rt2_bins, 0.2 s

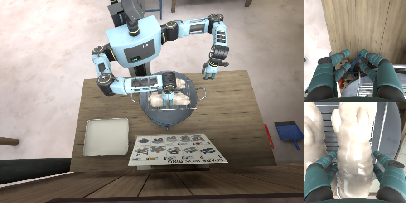R 463 40 1030, 0 0 -100, 94 -35 0, 83, tips 18 -50 131, 19 50 132, -19 50 131, -19 -50 131. L 402 349 1006, 0 0 -100, 93 -36 0, 22, tips 19 19 131, 19 -19 131, -19 -19 131, -19 19 131. Base. Camera 739 -120 1831, -35 8 -93, 37 93 -5

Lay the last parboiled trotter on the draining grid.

0 128 128 150 128 128 128 66 128 128 128 128 128 128 128 128 128 128 128 128 128 128 128 128 128 128 205 128 128 128 128 128 128 128 128 128 128 128 128 128 128 128
